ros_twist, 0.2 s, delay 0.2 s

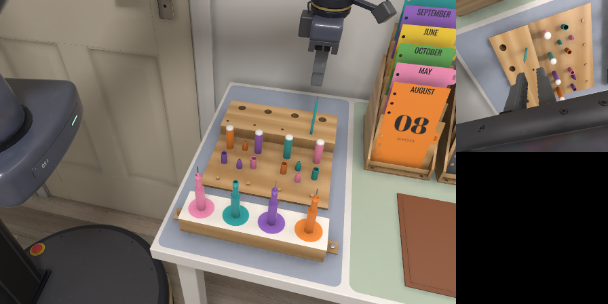R 639 165 176, -1 0 -100, -17 -99 0, 17. Base. Camera 535 -436 537, -8 72 -69, 100 10 -2

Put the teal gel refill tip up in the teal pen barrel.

twist: {linear: {x: 0.008, y: 0.007, z: -0.040}, angular: {x: 0.00, y: 0.00, z: 0.00}}
gripper: {position: 0.017}
cmd_vel: {linear: {x: 0.000, y: 0.000}, angular: {z: 0.00}}
